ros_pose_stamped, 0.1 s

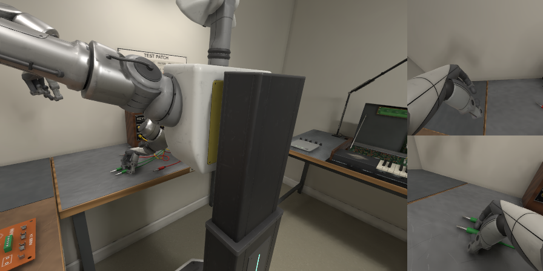R 434 171 5, -2 47 -88, 97 21 9, 4, tips 17 36 122, 19 65 123, 7 47 80, -11 43 71. L 499 375 335, 12 -23 -97, -89 -47 0, 5, tips 17 -35 122, 18 -66 124, 7 -47 80, -11 -43 71. Base. Camera -348 405 451, 70 -63 -32, -65 -75 6
right_pose: {position: {x: 0.4342, y: 0.1710, z: 0.0049}, orientation: {x: -0.603, y: -0.761, z: -0.181, w: 0.157}}
right_gripper: {position: 0.0044}
right_thumb: {thumb_x: 0.0172, thumb_y: 0.0357, thumb_z: 0.1221}
right_index: {index_x: 0.0186, index_y: 0.0652, index_z: 0.1231}
right_middle: {middle_x: 0.0070, middle_y: 0.0474, middle_z: 0.0804}
right_ring: {ring_x: -0.0106, ring_y: 0.0434, ring_z: 0.0711}
left_pose: {position: {x: 0.4989, y: 0.3751, z: 0.3346}, orientation: {x: 0.848, y: -0.513, z: 0.113, w: 0.068}}
left_gripper: {position: 0.0049}
left_thumb: {thumb_x: 0.0172, thumb_y: -0.0353, thumb_z: 0.1223}
left_index: {index_x: 0.0184, index_y: -0.0663, index_z: 0.1239}
left_middle: {middle_x: 0.0070, middle_y: -0.0465, middle_z: 0.0799}
left_ring: {ring_x: -0.0105, ring_y: -0.0431, ring_z: 0.0715}
base: {forward: 0.0000, left: 0.0000, turn_left: 0.000}

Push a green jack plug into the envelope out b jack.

right_pose: {position: {x: 0.4296, y: 0.1696, z: 0.0037}, orientation: {x: -0.602, y: -0.762, z: -0.159, w: 0.176}}
right_gripper: {position: 0.0049}
right_thumb: {thumb_x: 0.0171, thumb_y: 0.0358, thumb_z: 0.1221}
right_index: {index_x: 0.0182, index_y: 0.0660, index_z: 0.1235}
right_middle: {middle_x: 0.0066, middle_y: 0.0478, middle_z: 0.0798}
right_ring: {ring_x: -0.0106, ring_y: 0.0436, ring_z: 0.0710}
left_pose: {position: {x: 0.4995, y: 0.3749, z: 0.3354}, orientation: {x: 0.848, y: -0.513, z: 0.113, w: 0.068}}
left_gripper: {position: 0.0047}
left_thumb: {thumb_x: 0.0170, thumb_y: -0.0355, thumb_z: 0.1222}
left_index: {index_x: 0.0183, index_y: -0.0659, index_z: 0.1238}
left_middle: {middle_x: 0.0070, middle_y: -0.0467, middle_z: 0.0799}
left_ring: {ring_x: -0.0106, ring_y: -0.0432, ring_z: 0.0712}
base: {forward: 0.0002, left: 0.0000, turn_left: 0.000}
